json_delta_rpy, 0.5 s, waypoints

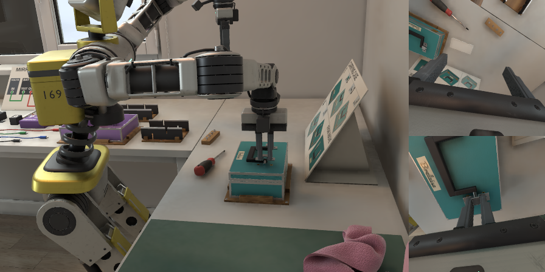R 446 -84 112, 0 0 -100, 97 -25 0, 14. L 380 271 344, -1 0 -100, 1 100 0, 110. Base. Camera 281 -1114 552, 1 94 -34, 100 -3 -6

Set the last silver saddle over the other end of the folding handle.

{"right": {"position": {"x": -0.7, "y": 0.0, "z": -15.1}, "grip": 0.00}, "left": {"position": {"x": -0.1, "y": 0.0, "z": 0.1}}, "base": {"forward": -0.2, "left": 0.0, "turn_left": 0.0}}
